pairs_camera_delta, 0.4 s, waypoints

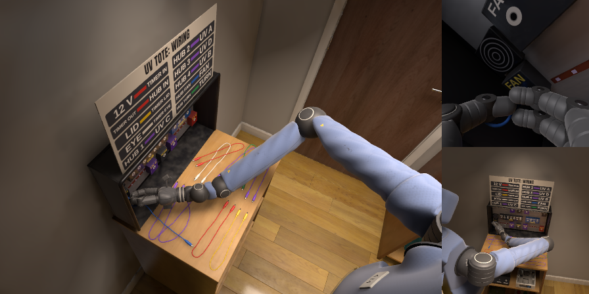R -347 202 1099, -99 8 -8, -8 -5 100, 0, tips 0 -11 158, 15 2 158, -15 7 159. Base. Camera 1132, 7 -61 -79

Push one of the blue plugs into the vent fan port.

position x=+2 y=+0 z=+1 rotation rx=+0.0 ry=+0.2 rz=+0.3 grip=+15 thumb thumb_x=+0 thumb_y=-11 thumb_z=+1 index index_x=+0 index_y=+16 index_z=+2 middle middle_x=+0 middle_y=+13 middle_z=+1 | base forward=+0 left=+0 turn_left=+0.0
